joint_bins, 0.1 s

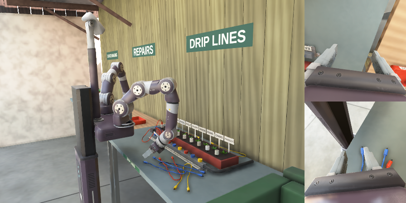R joints 46 47 24 114 13 42 -5, 176 -259 80, -39 62 -68, 83 56 4, 47. L joints 43 23 26 104 0 27 -43, 323 433 156, 0 0 -100, 0 100 0, 94. Torso joints 775. Base. Camera -391 -1460 636, 45 88 -17, 89 -46 -4

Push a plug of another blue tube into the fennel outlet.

127 142 130 119 135 132 130 128 128 128 128 128 128 128 128 255 128 128 128 128
